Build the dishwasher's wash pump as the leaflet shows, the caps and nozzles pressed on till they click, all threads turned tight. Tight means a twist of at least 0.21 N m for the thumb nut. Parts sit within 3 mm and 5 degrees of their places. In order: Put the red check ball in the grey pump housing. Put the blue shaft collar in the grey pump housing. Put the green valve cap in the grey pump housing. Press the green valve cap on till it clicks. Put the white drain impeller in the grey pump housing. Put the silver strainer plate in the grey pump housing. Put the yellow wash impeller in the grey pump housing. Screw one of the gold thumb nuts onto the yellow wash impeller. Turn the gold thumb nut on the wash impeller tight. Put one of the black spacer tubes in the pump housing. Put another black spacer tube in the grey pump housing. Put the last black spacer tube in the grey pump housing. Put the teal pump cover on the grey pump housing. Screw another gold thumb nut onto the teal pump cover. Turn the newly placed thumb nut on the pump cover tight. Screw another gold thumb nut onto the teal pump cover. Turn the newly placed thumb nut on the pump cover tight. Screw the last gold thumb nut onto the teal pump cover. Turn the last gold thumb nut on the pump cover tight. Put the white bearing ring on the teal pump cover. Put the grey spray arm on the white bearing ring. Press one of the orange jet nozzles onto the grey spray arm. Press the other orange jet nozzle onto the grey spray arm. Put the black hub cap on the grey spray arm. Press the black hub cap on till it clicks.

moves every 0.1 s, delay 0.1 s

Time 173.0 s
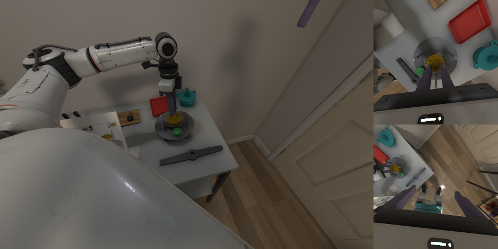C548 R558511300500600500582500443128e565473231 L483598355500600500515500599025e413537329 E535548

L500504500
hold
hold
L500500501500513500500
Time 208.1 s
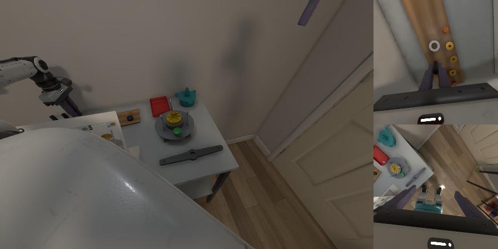C548 R558510300500600500582500443128e564473231 L355618367500600500511500401017e380536298 E535548

L500485500
L502482500
L511483500
L521484500
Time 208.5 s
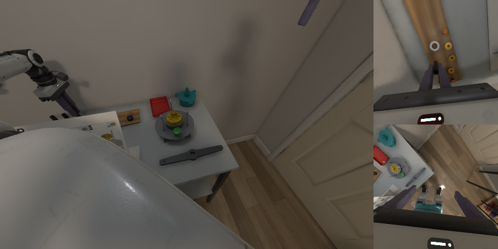C548 R558510300500600500582500443128e564473231 L356611367500600500511500401017e379535296 E535548

L533483501e494501491
L545481502
L553479502
L558479501
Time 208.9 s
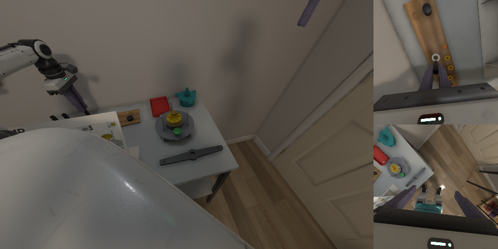C548 R558510300500600500582500443128e564473231 L372603368499600501511501401017e377535293 E535548

L560479502
L561480502
L562481502
L562482502
